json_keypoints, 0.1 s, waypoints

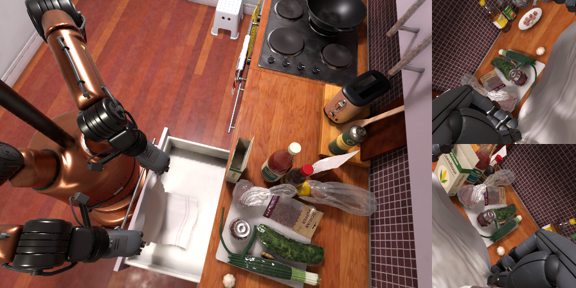R 460 122 1200, -6 -7 -100, 57 82 -9, 0, tips 10 31 106, 15 42 105, 2 42 106, -11 39 102. L 334 246 1199, -8 -5 -100, -82 -57 10, 0, tips 13 -30 104, 17 -43 106, 4 -41 106, -10 -39 102. Camera 549 261 1833, -29 24 -93, 52 85 6
{"right": {"points": [466.4, 130.2, 1319.7, 453.9, 114.0, 1201.1, 465.3, 130.4, 1199.3], "thumb": [10.0, 30.5, 105.8], "index": [14.5, 42.0, 105.2], "middle": [2.2, 42.1, 106.1], "ring": [-10.8, 38.5, 101.8]}, "left": {"points": [343.8, 251.9, 1318.2, 325.6, 240.0, 1199.7, 342.0, 251.3, 1197.8], "thumb": [12.5, -30.1, 104.2], "index": [17.4, -42.8, 105.6], "middle": [3.6, -41.0, 105.5], "ring": [-10.2, -38.5, 101.9]}}

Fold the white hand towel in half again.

{"right": {"points": [455.3, 126.4, 1256.6, 428.0, 87.5, 1145.9, 438.8, 103.1, 1139.6], "thumb": [14.7, 54.9, 96.7], "index": [16.5, 30.3, 100.5], "middle": [4.4, 34.8, 102.3], "ring": [-10.8, 39.2, 102.1]}, "left": {"points": [339.9, 241.1, 1255.7, 299.6, 213.9, 1145.6, 315.1, 224.7, 1139.1], "thumb": [14.4, -46.2, 98.2], "index": [16.5, -30.2, 100.0], "middle": [4.0, -36.3, 102.8], "ring": [-10.2, -38.5, 102.0]}}
